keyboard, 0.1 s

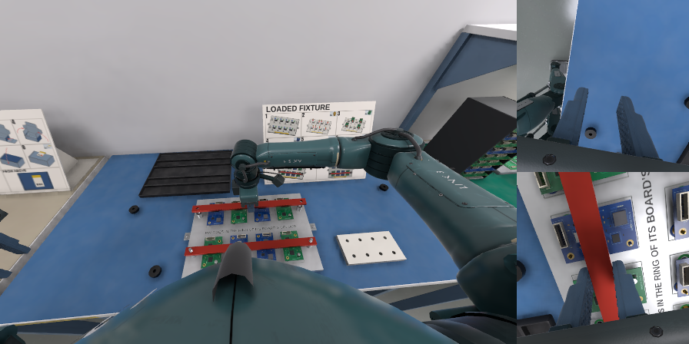R -24 474 313, 3 100 1, 8 0 -100, 22. L -468 348 106, 0 100 0, -8 0 100, 32. Base. Camera 536, 0 72 70, 100 0 0

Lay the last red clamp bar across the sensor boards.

R> f1 x22
